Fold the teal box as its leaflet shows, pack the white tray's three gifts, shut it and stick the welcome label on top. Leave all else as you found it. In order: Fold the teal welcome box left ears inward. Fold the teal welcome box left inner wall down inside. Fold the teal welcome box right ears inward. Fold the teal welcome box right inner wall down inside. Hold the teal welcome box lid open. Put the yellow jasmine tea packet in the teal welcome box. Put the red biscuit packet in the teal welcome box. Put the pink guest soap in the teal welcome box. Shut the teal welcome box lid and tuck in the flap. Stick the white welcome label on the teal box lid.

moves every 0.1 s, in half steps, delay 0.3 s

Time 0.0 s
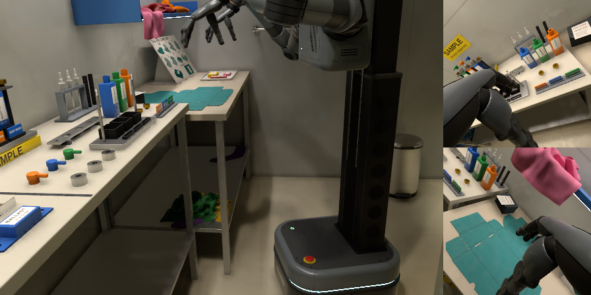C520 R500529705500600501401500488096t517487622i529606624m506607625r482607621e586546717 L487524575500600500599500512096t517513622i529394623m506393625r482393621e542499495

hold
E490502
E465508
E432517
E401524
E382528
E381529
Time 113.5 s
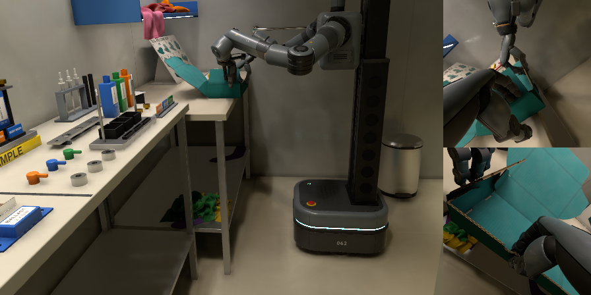C520 R525585732513599498402514514000t517537623i524551624m506552623r487550619e587560807 L511577687504597522486522404056t517490624i527417624m506417625r484417621e571546600

R497500499498498494500 L500490519496500501500
R500500500 L498490526494500500500
L497490530492500500500
L494494533490500501500
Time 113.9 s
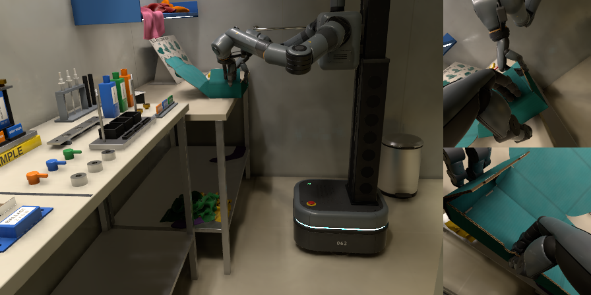C520 R524585733527596497405527514000t517537623i524551624m506552623r487550619e584559805 L511576689503598520486520403057t517490624i527417624m506416625r484417621e570545601

L492498536490500503500i500497501
L491502532492500502500i500496501
L492506530494500502500
L494506523496500501500i500496500m500501500
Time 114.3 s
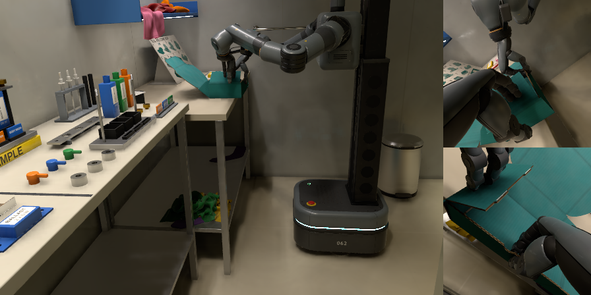C520 R524585733527596497405527514000t517537623i524551624m506552623r487550619e584559805 L510573695503599514485514402056t517490624i527419624m506416624r484417621e565544605

L496506514496500501500i500496500
L496502508
hold
Li500497499
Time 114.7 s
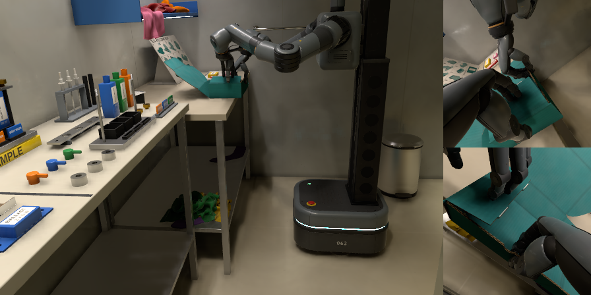C520 R524585733527596497405527514000t517537623i524551624m506552623r487550619e584559805 L509574701502600509485510402057t517490624i527417625m506415625r484417621e561544610

hold
Rt504525490i498479489m500498500 Li500498499
Rt501509497i499493497m500499500r500499500
Rt500499500i500501500m500501500r500501500 Li500499500
Rt500499500i500501500r500502500
Rt500499500i500502500m500502500r500503500 Li500500501
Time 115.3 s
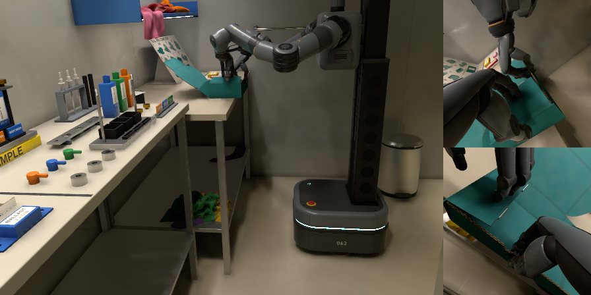C520 R524585733527596497405527514000t517537623i524551624m506552624r487550619e584559805 L508574702501600509485509401058t517490624i527415624m506416625r484417621e560544611

Rt500499500i500502500m500503500r500503500
Rt500495499i501507499m500507500r499508501
Rt500488500i501514500m500513501r499513501
Rt500482500i502518500m500515501r498518501 Li500501500
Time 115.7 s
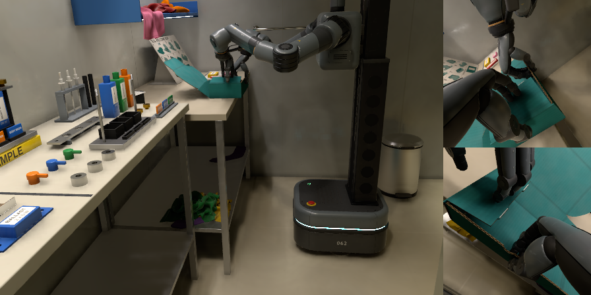C520 R525585733528596497405528513003t517534623i524554625m506553623r487553619e584559804 L508574702501600509485509401058t517490624i527415625m506416625r484417621e560544611

Rt500479500i502518501m500516501
Rt500489500m500513500r499512501
Rt500498500r499508500 Li500501500
Ri500502500m500504500
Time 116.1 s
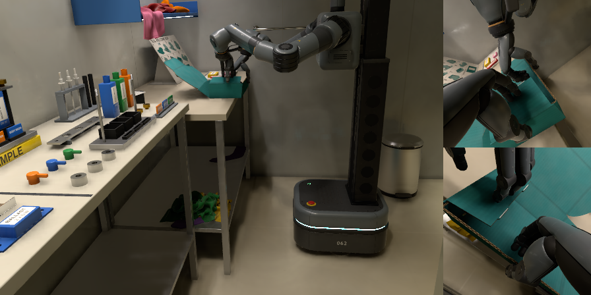C520 R525585733528596496405528513032t517520623i526569624m506568624r485568621e584559804 L508574702501600509485509401058t517490624i527415625m506416625r484417621e560544611

Ri500501500
Rr500501500 Li500502500
hold
hold
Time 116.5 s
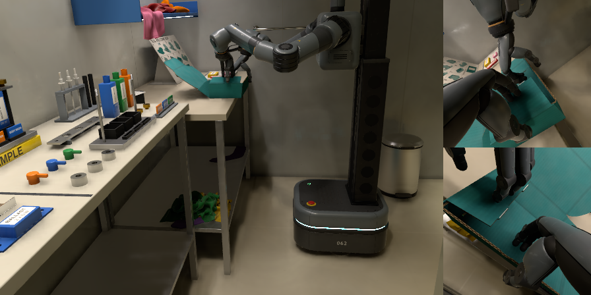C520 R524585733528596496405528513047t517514623i526578625m506578624r485578621e584559804 L508574702501600509485509401058t517490624i527416625m506416625r484417621e560544611

hold
R500498500
R500490500
R498478501
R496460501498500501500e487472506
R494448506496502499500e486454517 Li500502500
R489448524489508497500e502464527
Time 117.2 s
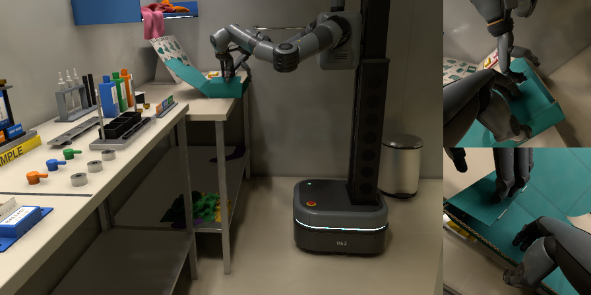C520 R524584733528596496405528513047t517515623i526578625m506578624r485579621e584559804 L508574702501600509485509401057t517490624i527416625m506416625r484417621e560544611

R485456545478516496500
R479466567467524496500
R475472581458528494500
R474476586456530493500
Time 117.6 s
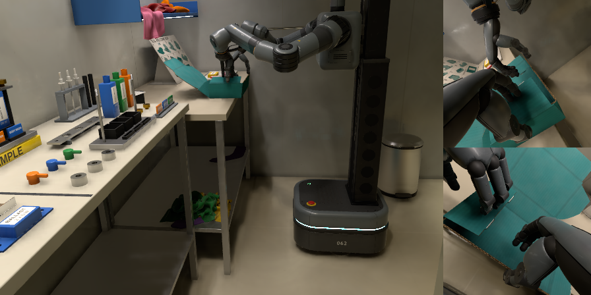C520 R523573736528595489406530516047t517515623i526578625m506578624r485579621e582552807 L508574701501600509485509402057t517490624i527416625m506416625r484417621e560544611

R474478586456530493500
R474478584456530495500
R475480581456530495500
R471484580456530493500
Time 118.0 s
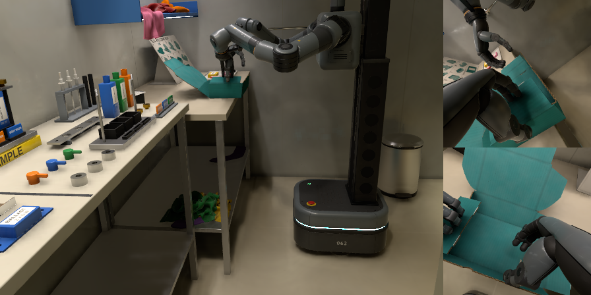C520 R518567752527585455412540524047t517515623i526578625m506578624r485579621e594555816 L508574702501600509485509402057t517490624i527417625m506416625r484417621e560544611

R461492577456530493500e522528495 Li500501499
R446504569458530492500e505530484
R433516561458530492500
R423522555456532493500
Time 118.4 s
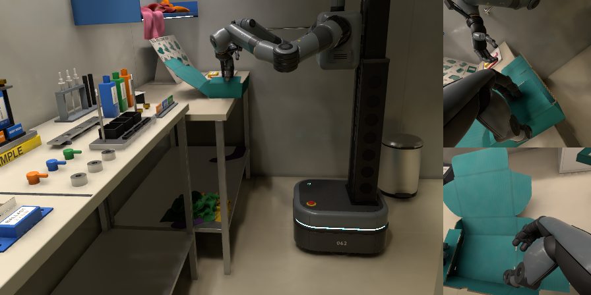C520 R511562769516563424420553527047t517515623i526578625m506578624r485579621e604559820 L508574702501600509485509402057t517490624i527417625m506416625r484417621e560544611

R420528552456532495500 Li500499501
R417528551456530495500
R417528549456530493500
R416528547458532492500 Li500499500
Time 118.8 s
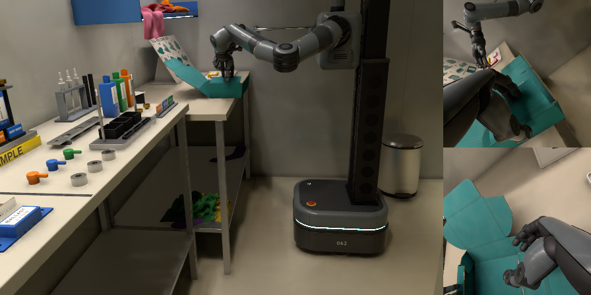C520 R496564781499534406429566524047t517515623i526578625m506578624r485579621e602564815 L508574702501600509485509402057t517490624i527418624m506416624r484417621e560544611

R419528542460530494500
R427528523467524496500 Li500499500
R440526502478518496500
R460518485489510497500
